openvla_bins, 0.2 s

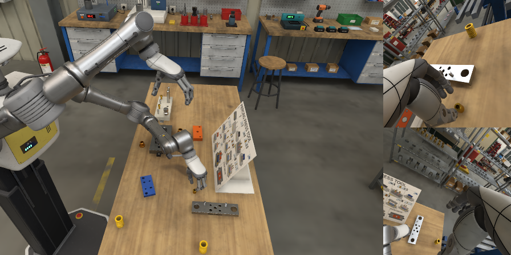R -67 -111 863, -4 78 63, 96 21 -20, 104, tips 9 -10 133, 25 112 135, 7 113 135, -11 113 131. L 16 271 1209, -3 78 63, -69 -47 55, 29, tips 15 -28 134, 26 -73 136, 7 -73 135, -11 -44 71. Base. Camera 1031, 3 -78 -63

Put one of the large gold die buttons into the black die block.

128 128 128 128 128 128 255 128 128 128 128 128 128 128 128 128 128 128 128 128 133 133 128 128 128 71 128 128 128 128 128 128 128 128 128 128 128 128 128 128 128
